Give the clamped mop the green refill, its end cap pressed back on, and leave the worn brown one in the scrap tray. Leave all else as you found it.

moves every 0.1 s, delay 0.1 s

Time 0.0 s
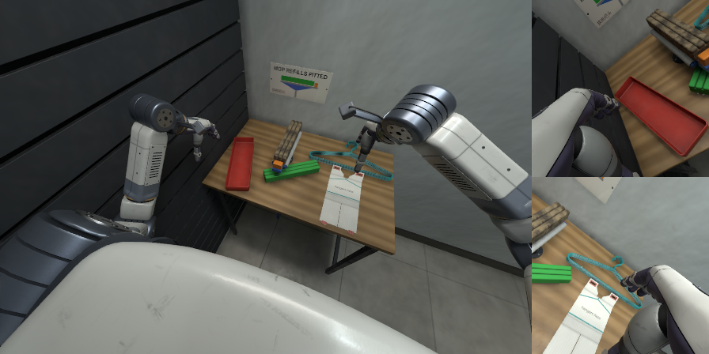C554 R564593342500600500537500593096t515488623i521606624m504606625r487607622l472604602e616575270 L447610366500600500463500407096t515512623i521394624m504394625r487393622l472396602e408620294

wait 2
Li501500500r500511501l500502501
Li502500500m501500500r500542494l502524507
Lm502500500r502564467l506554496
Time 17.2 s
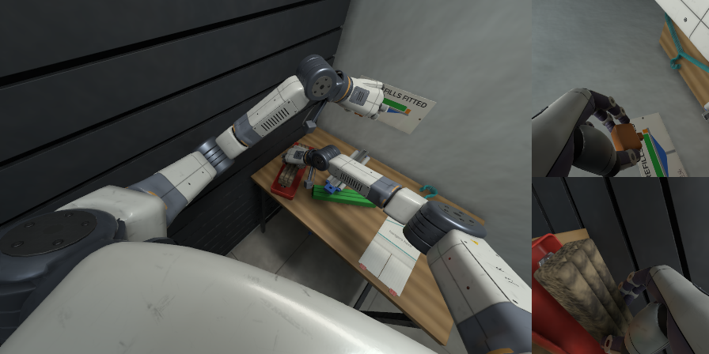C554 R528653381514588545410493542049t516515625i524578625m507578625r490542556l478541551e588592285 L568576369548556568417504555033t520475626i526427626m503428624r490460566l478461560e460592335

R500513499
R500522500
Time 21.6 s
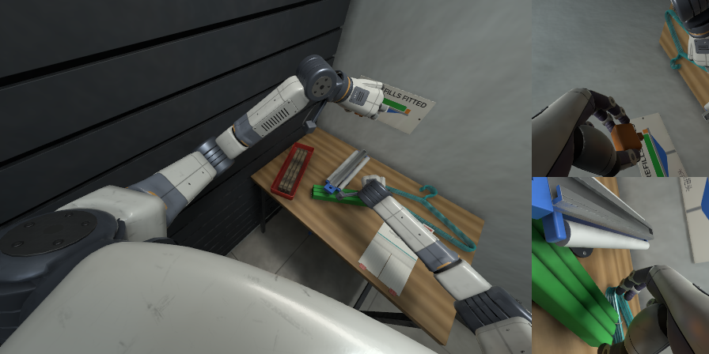C554 R604660347550586497517493598067t515505624i524588626m506588625r490540566l478539560e608608247 L568576369548556568417504555033t520475626i526427626m503428624r490460566l478461560e460592335

R488519502e490507505
R491518501
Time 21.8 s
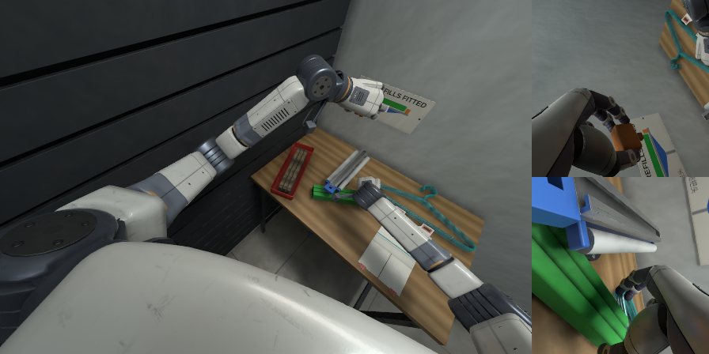C554 R602664347550586497517493598067t515505624i524588626m506588625r490540566l478539560e606609249 L568576369548556568417504555033t520475626i526427626m503428624r490460566l478461560e460592335

R493513501
R497506501
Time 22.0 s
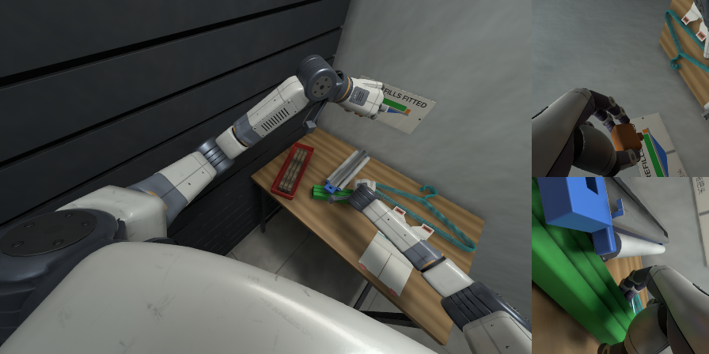C554 R600668347550586497517493598067t515505624i524588626m506588625r490540566l478539560e604611249 L568576369548556568417504555033t520475626i526427626m503428624r490460566l479461560e460592335

R499502500
hold
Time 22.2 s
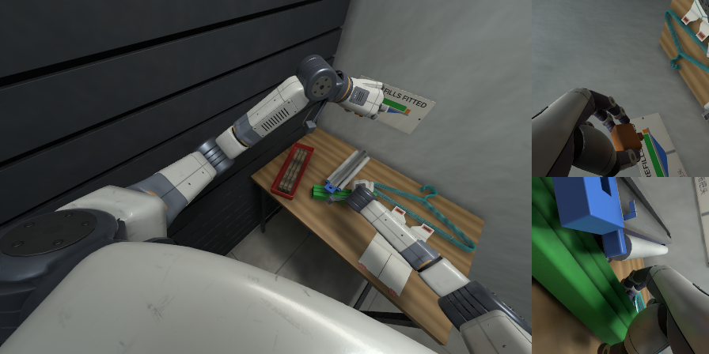C554 R599669348550586498517493598067t515505624i524588626m506588625r490540566l478539560e603611250 L568576369548556568417504555033t520475626i526427626m503428624r490460566l478461560e460592335

hold
R500500500t501509501i497493500m498492500
Rt503525501i498482501m497484501
Rt504537498i499483500m497483499
